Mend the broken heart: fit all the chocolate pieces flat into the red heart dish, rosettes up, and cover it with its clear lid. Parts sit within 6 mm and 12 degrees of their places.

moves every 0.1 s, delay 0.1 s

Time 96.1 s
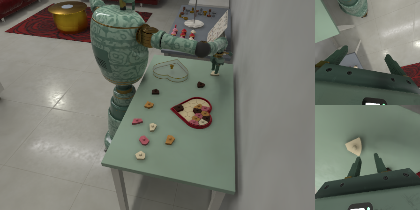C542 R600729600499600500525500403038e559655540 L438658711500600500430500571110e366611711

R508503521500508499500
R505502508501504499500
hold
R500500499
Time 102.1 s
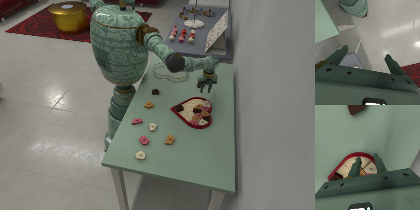C542 R574729541500600500600500501037e519651496 L438658711500600500430500571110e366611711

R499499556500528500500
R499500553500526500500
R499500549500524500500
R499501536500518500500
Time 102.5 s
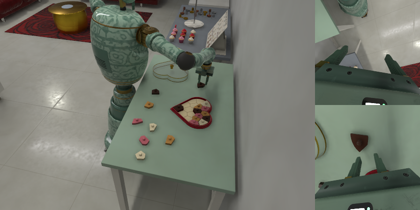C542 R573729564500600500592500462037e533653505 L438658711500600500430500571110e366611711

R499503521500511500500
R499502509501505500500
hold
hold
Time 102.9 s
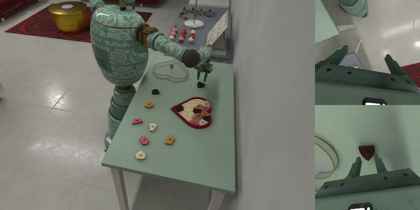C542 R572730573500600500586500449037e540653511 L438658711500600500430500571110e366611711

R500500500500500500500
hold
R500501500
R500508500
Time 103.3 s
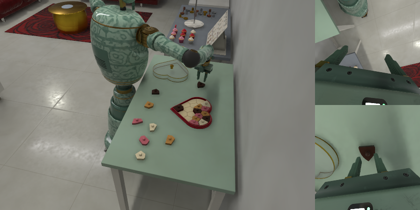C542 R573730573500600500586500449037e540653511 L438658711500600500430500571110e366611711

R500515500
R501518500
R500516500
R500510500
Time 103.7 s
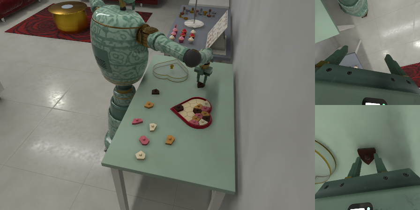C542 R573736573499600500586500449037e542654513 L438658711500600500430500571110e366611711

R500503499500500500463
hold
hold
R500500500
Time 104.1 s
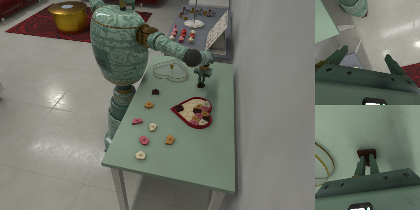C542 R573738573499600500586500449013e543654514 L438658711500600500430500571110e366611711

R500497500500501500500
R499485496500505500500
R498471491500510500500
R497469483500519500500
R496475476500528500500e476503479 Le500499500
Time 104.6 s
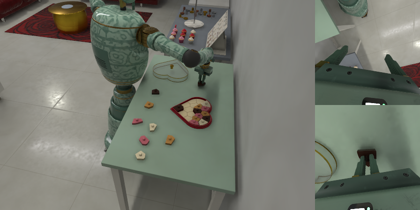C542 R573732571500600500582500442013e540653511 L438658711500600500430500571110e366611711

R495486471500534500500
R495495469499536500500
R494500468499537500500
R495500468499537500500e475507485
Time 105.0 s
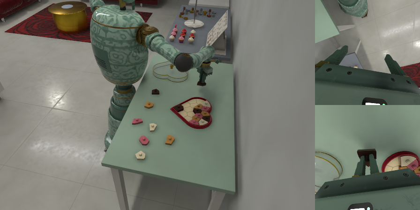C542 R571725559500600500546500411013e529654502 L438658711500600500430500571110e366611711

R495500468500536500500
R495500468500536500500
R494500468499537501500
R494500469499536501500e476507491
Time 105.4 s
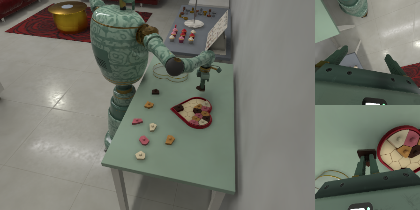C542 R569725545500600501493501400013e517657496 L438658711500600500430500571110e366611711

R495500470499535500500e476509493
R496501472500532500500e479508494
R497507479500523500500e486507496
R498514488499514500500e493506498
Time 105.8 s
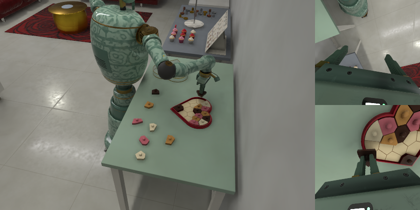C542 R567725532500600501444500417013e507660492 L438658711500600500430500571110e366611711

R499511495499506500500e497505501
hold
hold
hold
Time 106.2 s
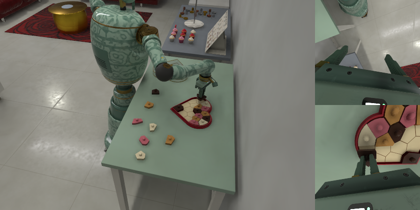C542 R567729529500600500433500425013e505662492 L438658711500600500430500571110e366611711

R500503499
R500506498500499500500
R500509498
R500512499
